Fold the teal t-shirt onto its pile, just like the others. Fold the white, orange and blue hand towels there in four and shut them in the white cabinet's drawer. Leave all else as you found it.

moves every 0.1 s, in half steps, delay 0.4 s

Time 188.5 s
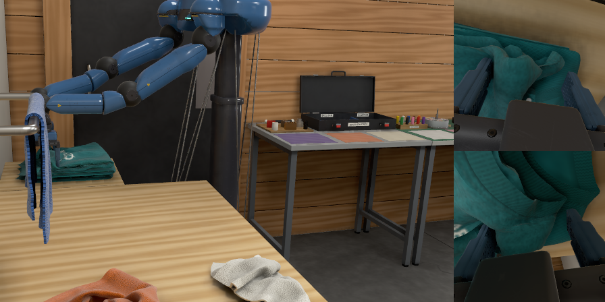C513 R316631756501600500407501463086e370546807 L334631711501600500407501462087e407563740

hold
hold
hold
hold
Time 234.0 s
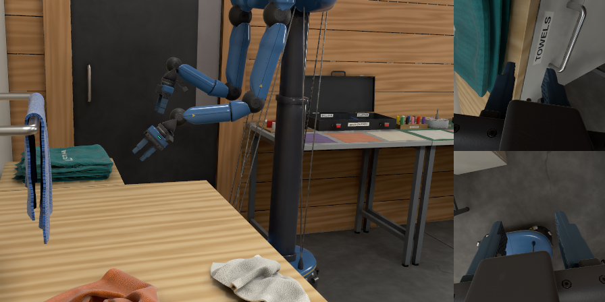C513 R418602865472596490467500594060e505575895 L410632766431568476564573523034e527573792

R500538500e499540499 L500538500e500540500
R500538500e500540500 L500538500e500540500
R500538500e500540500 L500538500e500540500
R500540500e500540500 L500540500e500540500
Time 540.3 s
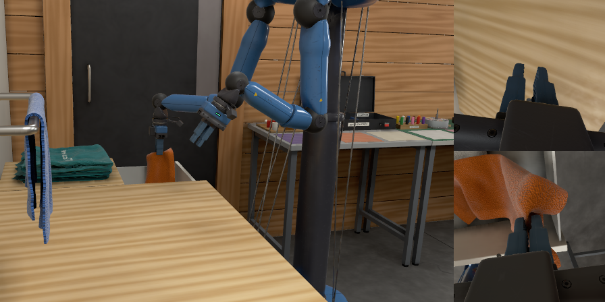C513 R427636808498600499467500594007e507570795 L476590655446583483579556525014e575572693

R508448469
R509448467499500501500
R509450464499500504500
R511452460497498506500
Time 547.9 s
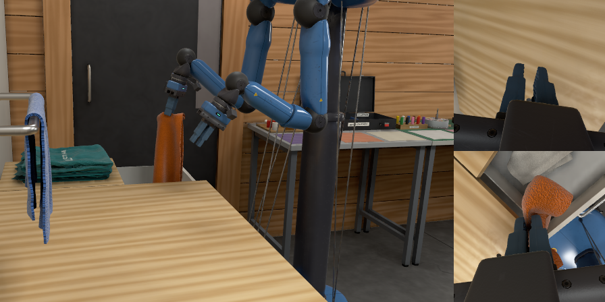C513 R443585755473596491528517594007e520572787 L476590655446583483579556525014e575572693

hold
R503506500500500497500
R506514503501500496500
R506520506503500494500
R506522508504500493500
R502520516503500494500
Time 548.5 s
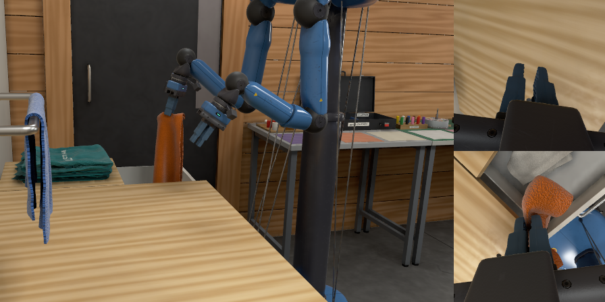C513 R442585755473596491528517594007e520572787 L476590655446583483579556525014e575572693

R499518524503498494500
R495514534503498494500
R491512541501498496500
R489510545501496496500
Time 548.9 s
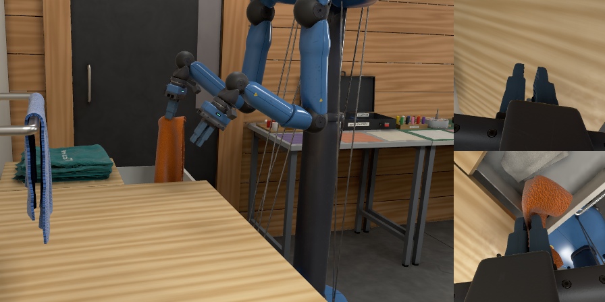C513 R444589756477597492529514595007e521573787 L476590655446583483579556525014e575572693

R489510545503496494500
R488512544504494496500
R488516541503492497500
R488522538503490497500
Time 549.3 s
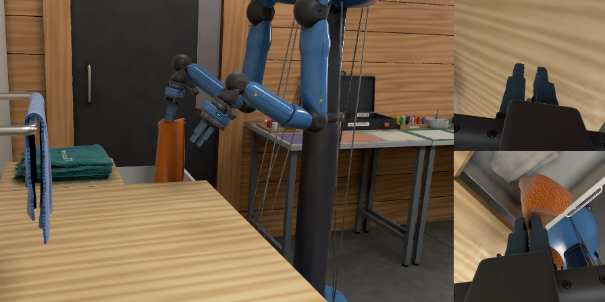C513 R442593763481598493528512595007e521573788 L476590655446583484579556525014e575572693

R491528536504488496500
R491532536504486496500
R489532534504484496500
R489532534504484496500
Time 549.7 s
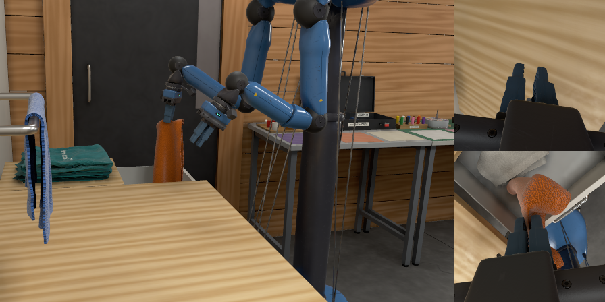C513 R439597774485599494522509597007e519572789 L476590655446583484579556525014e575572693

R489530534504486496500
R489532534504486496500
R491532533504486496500
R491534530503486497500
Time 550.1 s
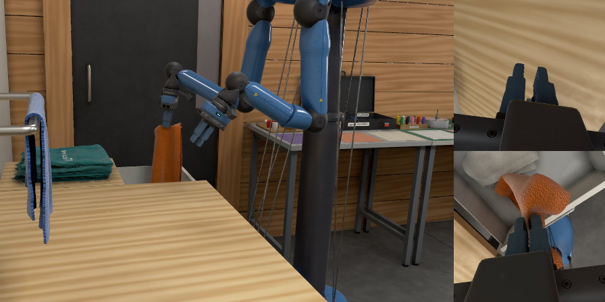C513 R437604782489599496511506599007e518572790 L476590655446583483579556525014e575572693

R491536530503486497500
R489536528503488497500
R489536528503488497500
R491536527503486497500
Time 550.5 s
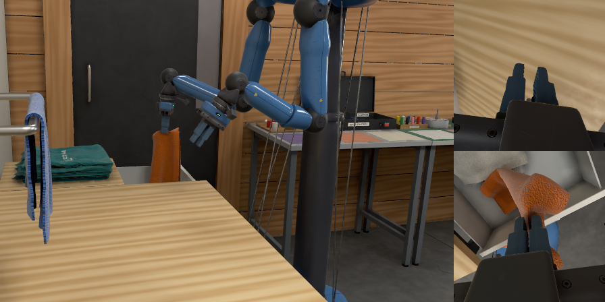C513 R435611789493600497500503600007e516572791 L476590655446583483579556525014e575572693

R491536527503486497500
R489536528503488497500
R489536528503488497500
R492538528501486496500
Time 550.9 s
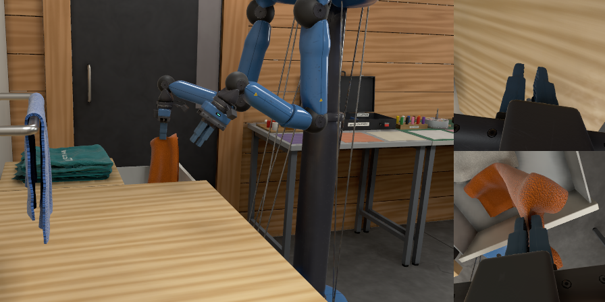C513 R432620796496600498490501600007e513572792 L476590655446583483579556525014e575572693

R491538527501486496500
R491536527501490499500
R489536526501490501500
R492534523501492501500
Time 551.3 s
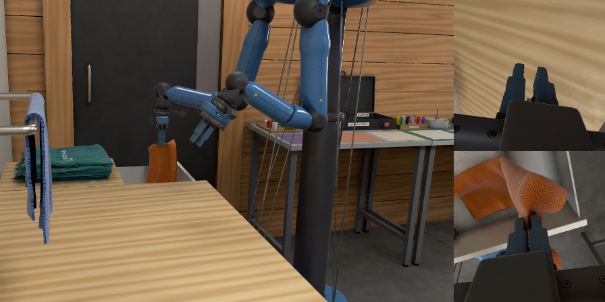C513 R430627801498600500482500598007e510571793 L476590655446583483579556525014e575572693

R493530521500494500500
R493526518500494500500
R495522514500494500500
R497518511500494500500
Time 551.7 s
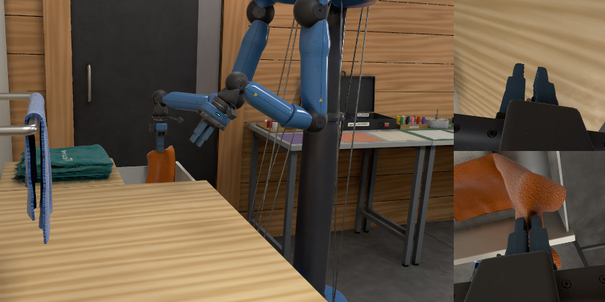C513 R428636807500600500473500596007e506570795 L476590655446583483579556525014e575572693

R496512510
hold
hold
R500500500
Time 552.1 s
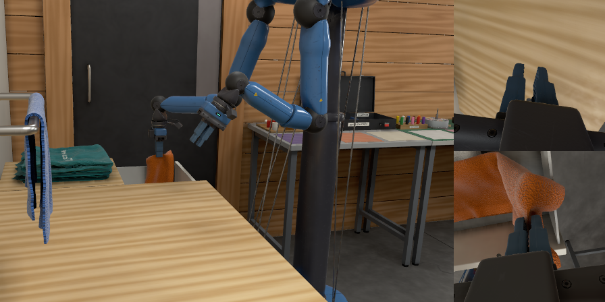C513 R426642811500600500468500595007e503569796 L476590655446583483579556525014e575572693

hold
hold
hold
R501498493503498500500
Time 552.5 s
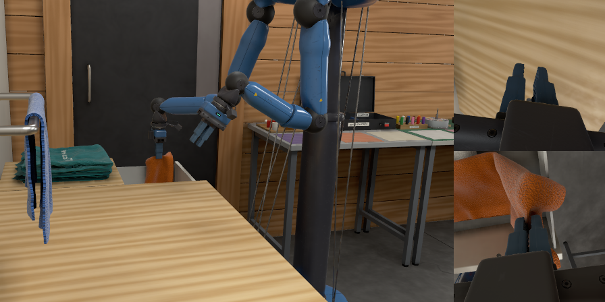C513 R426644813500600500467500594007e502569797 L476590655446583483579556525014e575572693

R504496484506498503500
R505496477509500503500
R505496472510500504500
R507498465513498504500
R508504463513500504500
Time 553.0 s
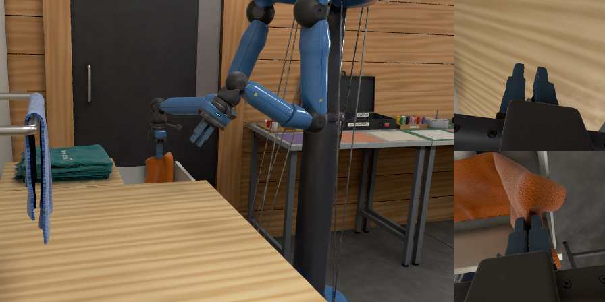C513 R426644812500600502466498594007e504569796 L476590655446583483579556525014e575572693

R508512463513500504500
R508516463513500504500
R511518463513500504500
R511518463511500505500
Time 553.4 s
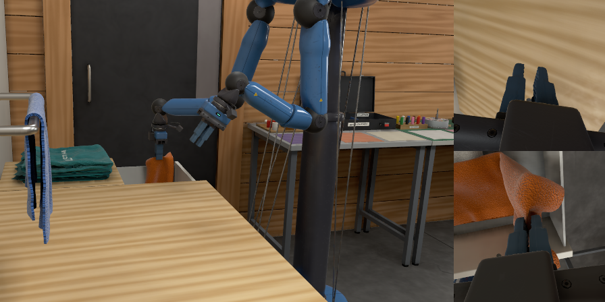C513 R427644805497599510466489593007e508570792 L476590655446583483579556525014e575572693

R508518463511500505500
R508520463513500504500
R509520464513500504500
R509522464510500504500
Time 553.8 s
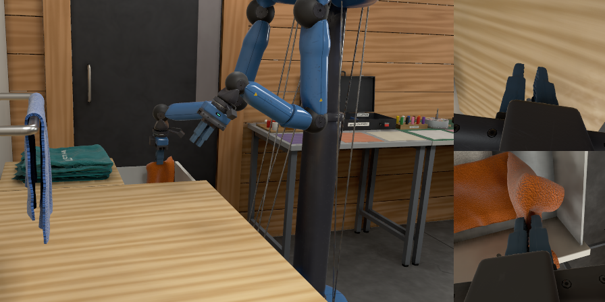C513 R429647796493598520467479592007e511571789 L476590655446583483579556525014e575572693

R509524464510500504500
R509524467510500504500
R509524467510500504500
R511524466510500504500
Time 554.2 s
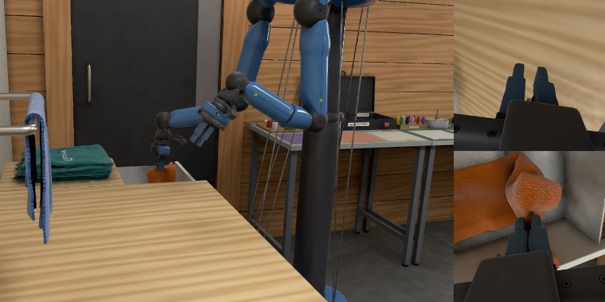C513 R431652788490595529468469590006e511571787 L476590655446583483579556525014e575572693

R511524466510500504500
R509524467510500504500
R509526467511500503500
R509526467509500503500
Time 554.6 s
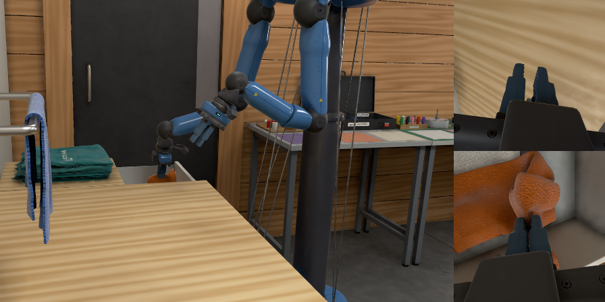C513 R433658781487592537469461587006e509570783 L476590655446583483579556525014e575572693

R509522470509500503500
R507518476509500503500
R505514480
R505510486503500500500
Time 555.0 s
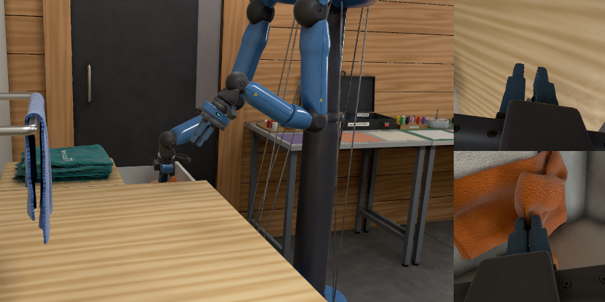C513 R436663773484588544470453583006e504568777 L476590655446583483579556525014e575572693

hold
R500500497
hold
hold
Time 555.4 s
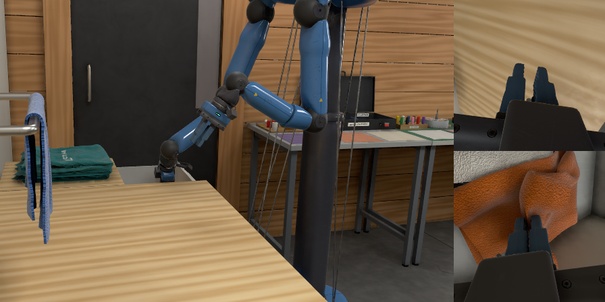C513 R437667768483586549471449581006e499565772 L476590655446583483579556525014e575572693

hold
hold
R501500499501500501500
R501500496501500501540
R501498496500500500540
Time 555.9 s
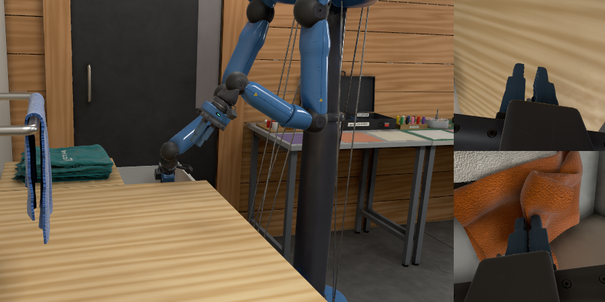C513 R437668768483585549471448580006e498565771 L476590655446583483579556525014e575572693

R501498496500500500540
R503498494501500501540
R503498494501500501530
hold
hold
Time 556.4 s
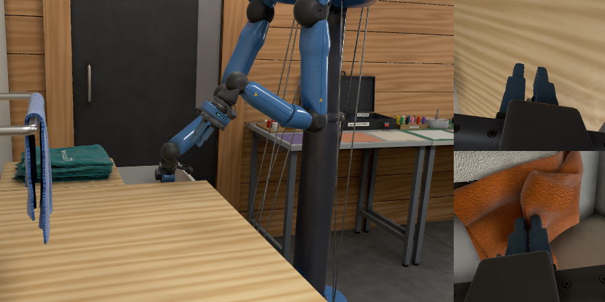C513 R437668767483585549471448580013e498565771 L476590655446583483579556525014e575572693

hold
hold
hold
R501496490493500499500
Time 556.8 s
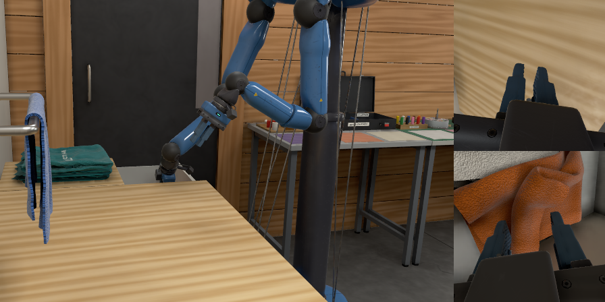C513 R438668766482585550472447580050e498565770 L476590655446583483579556525014e575572693

R504490482486500495500
R508484477480498492500
R508480474479496490500
R507478482483486489500
R503478489489478489500
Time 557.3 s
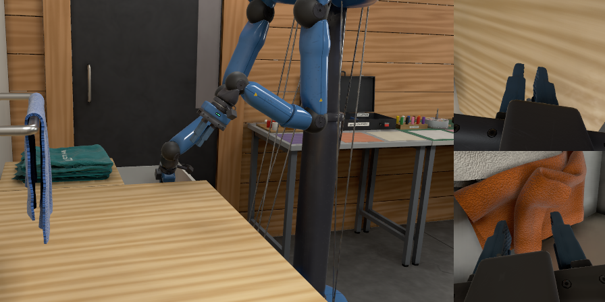C513 R438667764484588546471452583050e501566772 L476590655446583484579556525014e575572693

R501480496491474489500
R500480497493474490500
R501478499494474489500
R500478500493474487500
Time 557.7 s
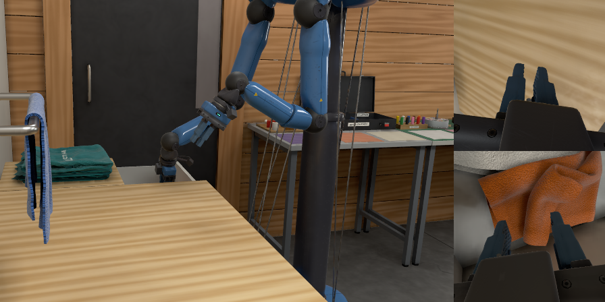C513 R440662760487593533461464585050e506569776 L476590655446583483579556525014e575572693

R500480500491474489500
R501480499493474490500
R501482499494478492500
R500488500496486493500
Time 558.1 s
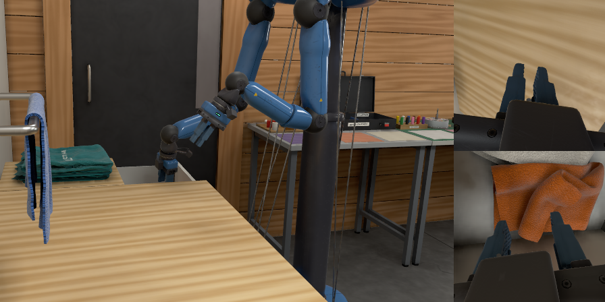C513 R440657759490596524440475576050e510570781 L476590655446583483579556525014e575572693

R500494500499494496500
hold
hold
R499500507499494499500
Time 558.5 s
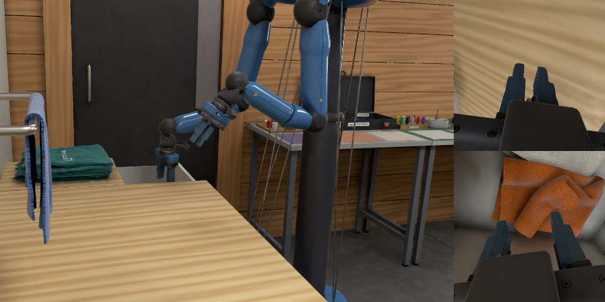C513 R440653759493598518427483566050e512571782 L476590655446583483579556525014e575572693

R495498517497486497500
R491498527496480496500
R488498536494476494500
R486498540494472494500
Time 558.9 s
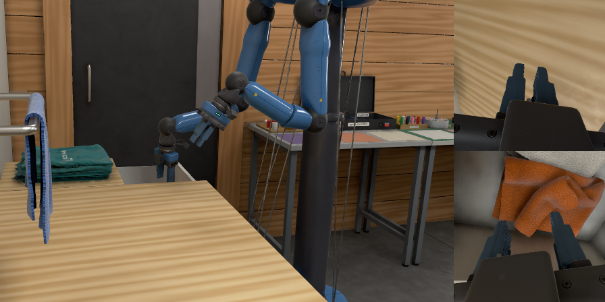C513 R440653760494598518425484564050e512571782 L476590655446583483579556525014e575572693

R485498541493468496500
R487496543493468496500
R487496543493468493500
R488500541493468493500
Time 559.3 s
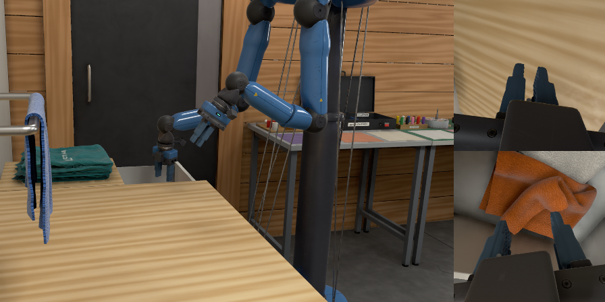C513 R437653767495599513414489550050e512571785 L476590655446583483579556525014e575572693

R488502538494468494500
R488504536494468497500
R488508533493468499500
R491512530491468497500
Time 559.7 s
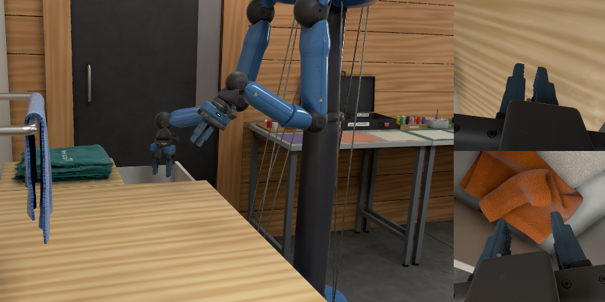C513 R434652776497600505404496527050e511571787 L476590655446583484579556525014e575572693

R491512530493468499500
R491510530493468499500
R491510530493468499500
R491510527493470499500
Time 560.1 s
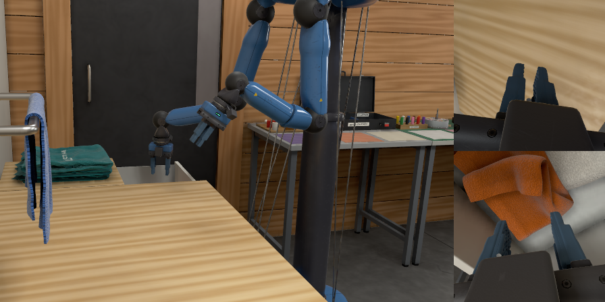C513 R432654783499600500400499506050e509571789 L476590655446583484579556525014e575572693

R492508526493474499500
R493508521496478499500
R495504514497484500500
R499502507499492499500
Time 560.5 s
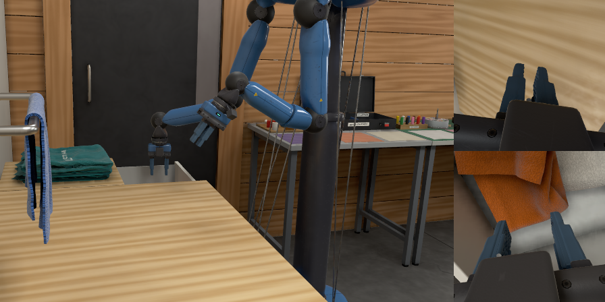C513 R430657789501600494402500481050e504570791 L476590655446583483579556525014e575572693

hold
R500498500500500500500
hold
R499500499500500500490
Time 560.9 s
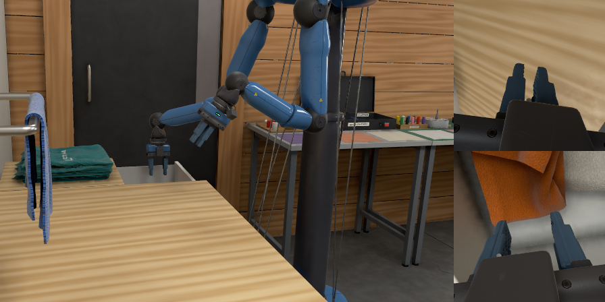C513 R428658794503600491406500467050e500568793 L476590655446583483579556525014e575572693

R500504489496500499500
R501504479491500497500
R502508469486500495500
R502510460482500493500
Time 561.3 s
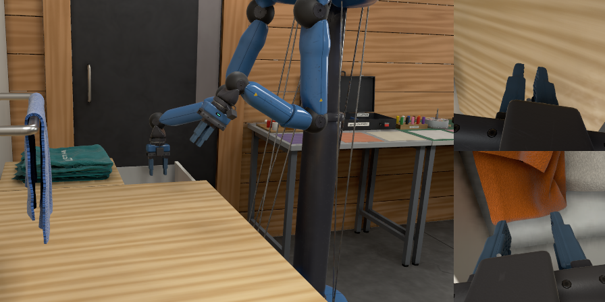C513 R428658794503599491406500466050e500568793 L476590655446583483579556525014e575572693

R504510459482500493500
R504512462483500495500
R502520469487500496500
R501528476491500497500
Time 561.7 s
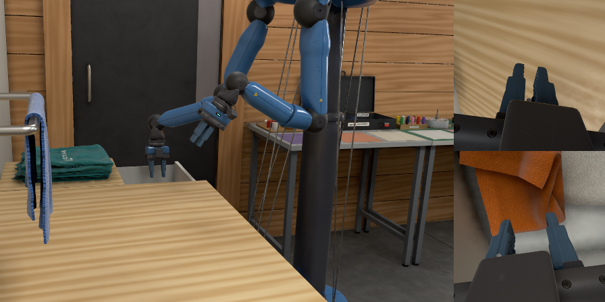C513 R428660788506598482406500466040e497567793 L476590655446583483579556525014e575572693

R503532480493500499500
R503534483496500499500
R501530487496500499500
R503520491
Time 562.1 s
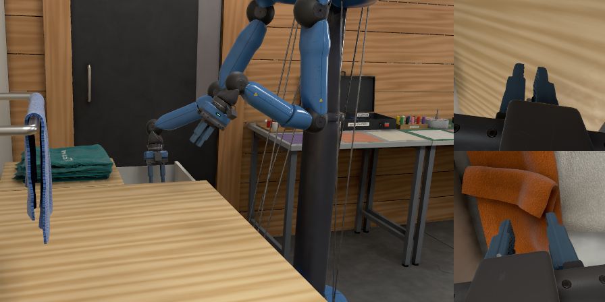C513 R429664780510595472406500466040e491564793 L476590655446583483579556525014e575572693

hold
hold
hold
hold
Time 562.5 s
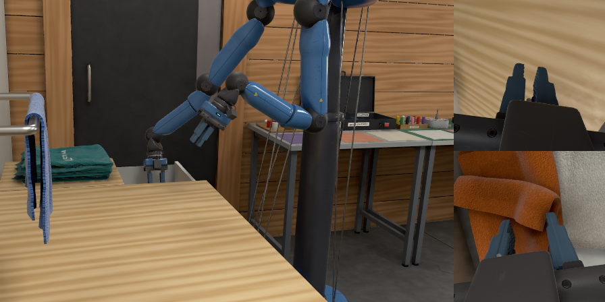C513 R429671777511594468406500466040e476555793 L476590655446583483579556525014e575572693

R501500499500500500460
hold
R500500500
hold
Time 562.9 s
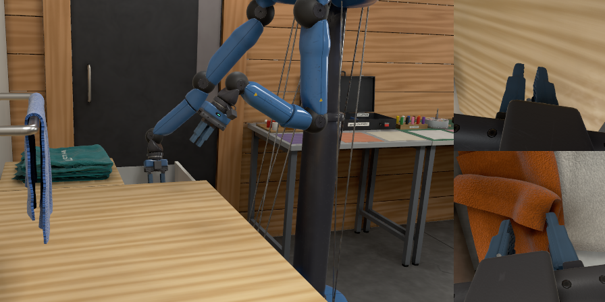C513 R430671777511594468406500466040e475555793 L476590655446583483579556525014e575572693

hold
hold
hold
hold
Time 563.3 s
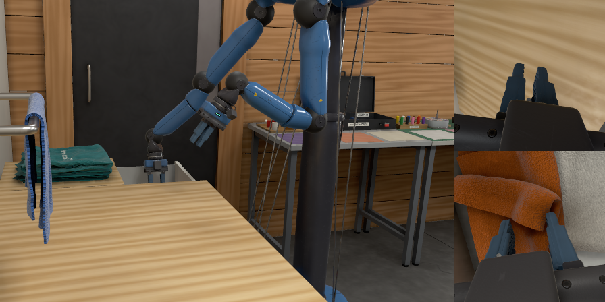C513 R430671776511594468406500466026e475555793 L476590655446583483579556525014e575572693

hold
hold
hold
hold
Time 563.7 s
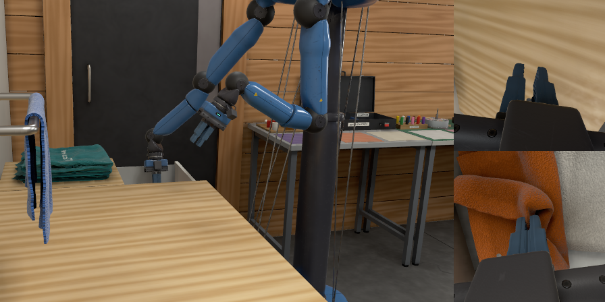C513 R430671776511594468406499466003e475555793 L476590655446583483579556525014e575572693

R499498496503500500500
R498492493507500501500
R501486490513500504500
R503482489516502507500
R501478487518502507500
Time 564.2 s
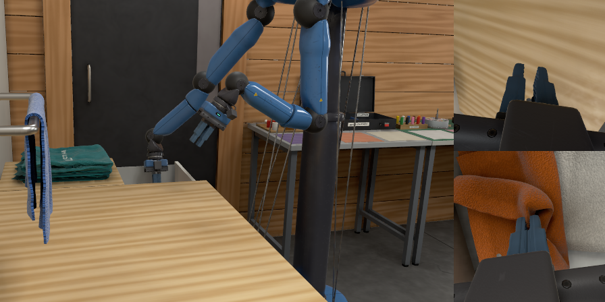C513 R429671776511594469406500466003e476556793 L476590655446583483579556525014e575572693

R500476486521500507500
R498476484521500507500
R498478482521500507500
R497484480521500507500
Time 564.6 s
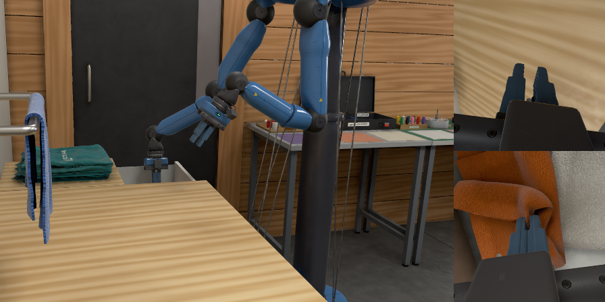C513 R430667774507598480406500467003e492565789 L476590655446583483579556525014e575572693

R498490479521500507500
R500494475523500508500
R498496473523500508500
R497496475523500508500
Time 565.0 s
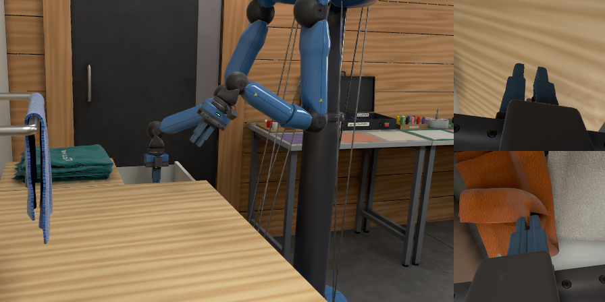C513 R429662770501600497406500467003e498567785 L476590655446583483579556525014e575572693

R498496473523500508500
R498498473523500508500
R498502473521500507500
R500508475514500505500
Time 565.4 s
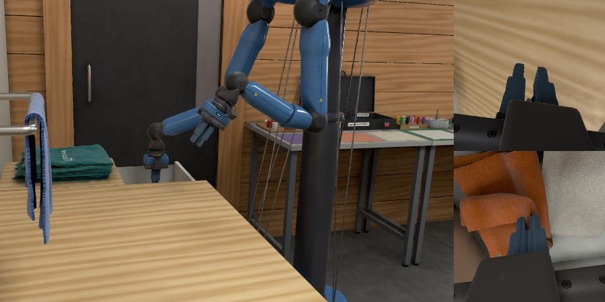C513 R429661764495599515406500467003e499567780 L476590655446583483579556525014e575572693

R500512477510500504500
R498514479509500503500
R498514479509500503500
R500510483507500501500
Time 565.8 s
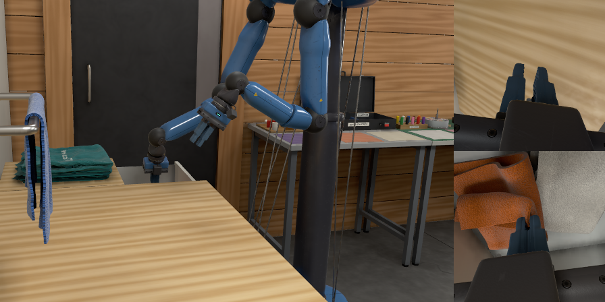C513 R429662759490595528406500467003e496565774 L476590655446583483579556525014e575572693

R501506487504500501500
hold
hold
hold
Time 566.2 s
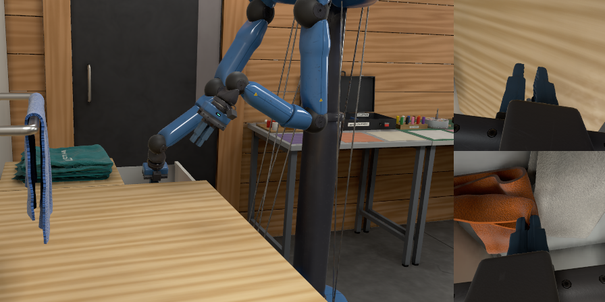C513 R428665754488593536406500467003e487558765 L476590655446583483579556525014e575572693

hold
R500500500500500500526
hold
hold
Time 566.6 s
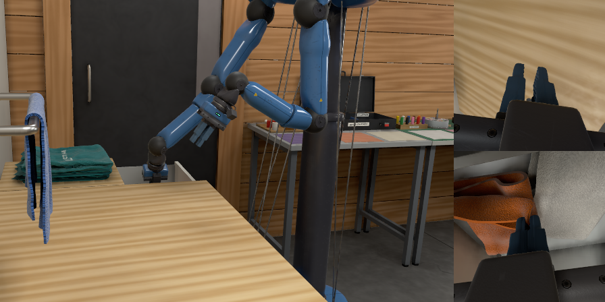C513 R429666753487592536406500467003e486557763 L476590655446583483579556525014e575572693

R500500500
hold
hold
hold
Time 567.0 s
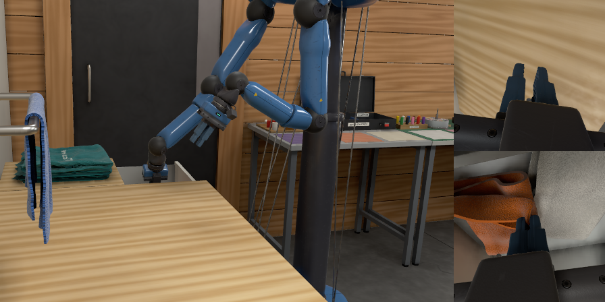C513 R428666753487592536406500467008e485557763 L476590655446583483579556525014e575572693

hold
hold
hold
R503500497494500497500
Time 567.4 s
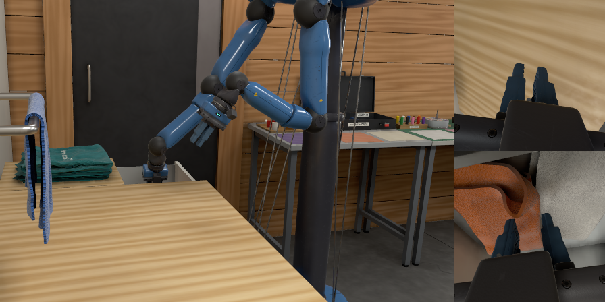C513 R429666753487592536406500467029e485556763 L476590655446583483579556525014e575572693

R506500491487500496500
R510502490482500493500
R510502487476500490500
R511500486470500491500
R511492486470500491500
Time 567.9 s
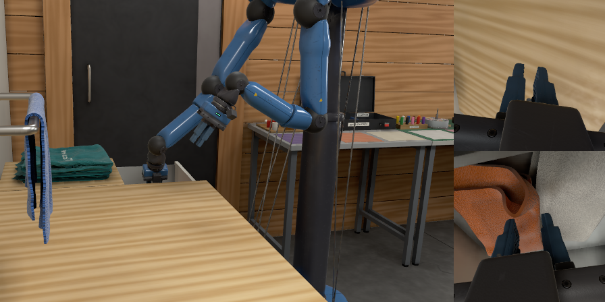C513 R429666753488594533406500467029e486557764 L476590655446583484579556525014e575572693

R508478494477500492500
R506466503486500495500
R507460507490500496500
R506458511490500496500
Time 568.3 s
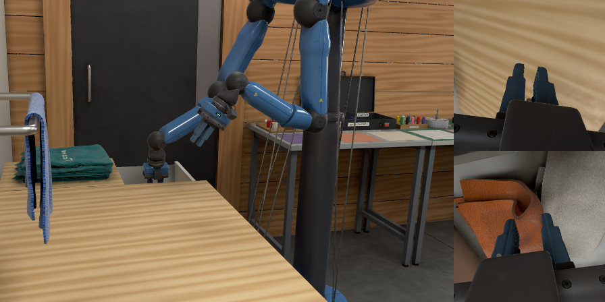C513 R431665749496599512406500467029e494564773 L476590655446583484579556525014e575572693

R505462521
R502470530496500499500
R501474537
R499478541
